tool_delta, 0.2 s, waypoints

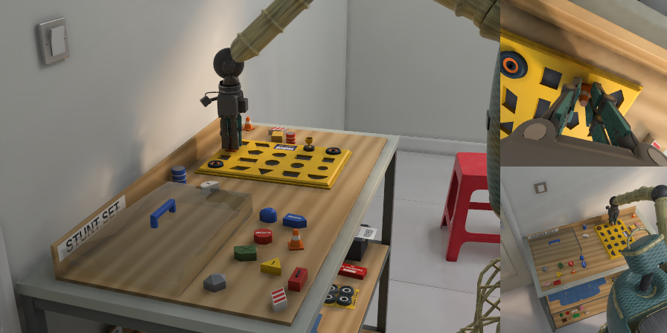R -73 663 1803, 0 100 -1, 26 1 97, 18. Camera 1512, -1 38 92, 100 3 0

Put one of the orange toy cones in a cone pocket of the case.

R500499500500500500492
